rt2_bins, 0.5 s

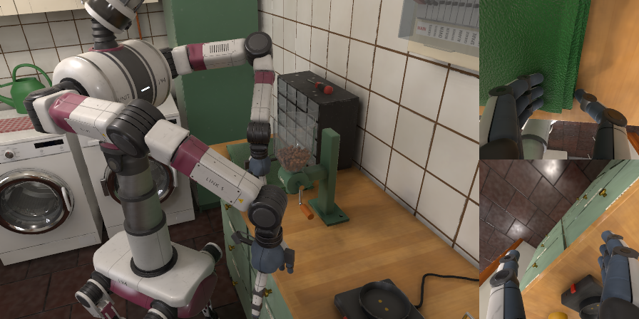R 674 -241 964, 0 0 -100, 0 100 0, 126, tips 0 -75 145, 23 74 147, 0 74 147, -23 74 147. L 441 194 908, -4 6 -100, 65 -75 -7, 50, tips 0 35 145, 23 -33 147, 0 -33 146, -23 -33 146. Camera 920 -774 1640, -43 76 -49, 88 47 -6

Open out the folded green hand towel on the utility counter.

0 128 128 128 128 128 128 0 128 128 128 128 128 128 128 128 128 128 128 128 125 132 128 128 128 128 207 128 116 125 128 134 127 128 134 127 128 134 127
